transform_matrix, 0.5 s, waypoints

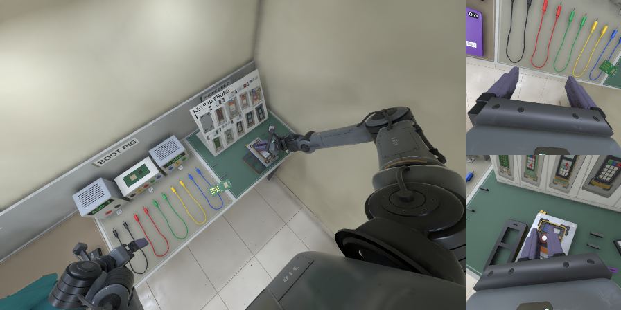R 447 -425 39, 63 37 -68, 51 -86 0, 19. L 370 269 227, 12 -10 -99, 9 -99 11, 94. Base. Head -40 66. Camera 206 -38 891, 31 -26 -91, -64 -77 0
right matrix: 0.587 0.508 0.630 0.447 0.346 -0.861 0.372 -0.425 0.732 0.000 -0.682 0.039; gripper: 0.019
left matrix: 0.988 0.086 0.125 0.370 0.099 -0.990 -0.101 0.269 0.115 0.112 -0.987 0.227; gripper: 0.094
base: 0.000 0.000 0.000
head: -0.693 1.150

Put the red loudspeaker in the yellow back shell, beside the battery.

right matrix: 0.587 0.508 0.630 0.447 0.346 -0.861 0.372 -0.426 0.732 0.000 -0.682 0.035; gripper: 0.022
